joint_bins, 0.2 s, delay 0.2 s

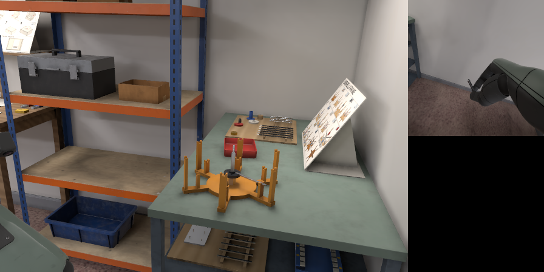R joints 37 -3 144 20 -105 -9, 425 -141 146, 6 11 -99, 97 -24 3, 0, tips 19 46 148, 22 66 150, 8 54 76, -13 51 67. Torso joints 659. Base. Camera 645 -372 470, -22 92 -32, 97 24 3

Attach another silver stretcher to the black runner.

117 136 117 137 130 107 0 128 128 128 128 128 128 128 128 128 128 128 128 128 128 128 128
